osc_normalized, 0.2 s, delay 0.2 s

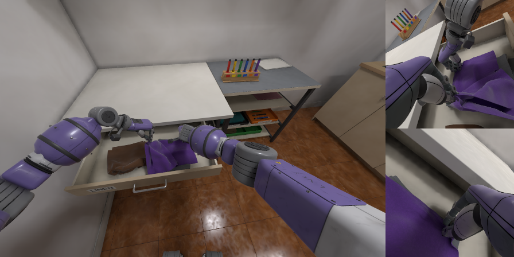R 614 58 712, 6 1 -100, 98 20 6, 1, tips 15 37 125, 21 55 126, 4 50 126, -13 52 122. L 525 210 833, 0 0 -100, -59 81 0, 0, tips 15 -47 124, 25 -48 125, 6 -46 125, -10 -43 56. Base. Head 0 49. Camera 157 0 1329, 66 0 -75, 0 -100 0

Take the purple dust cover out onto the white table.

[-0.008, -0.008, 0.028, 0.000, 0.000, 0.000, 1.00, 0.013, 0.112, -0.053, -0.008, -0.050, -0.026, 0.004, -0.034, -0.019, 0.000, 0.000, 0.000, 0.000, 0.000, 0.000, 0.000, 0.000, 0.000, 1.00, 0.000, 0.000, 0.000, 0.000, 0.000, 0.000, 0.000, 0.000, 0.000, 0.000, 0.000, 0.000, 0.000, 0.000, 0.000, 0.000, 0.000]
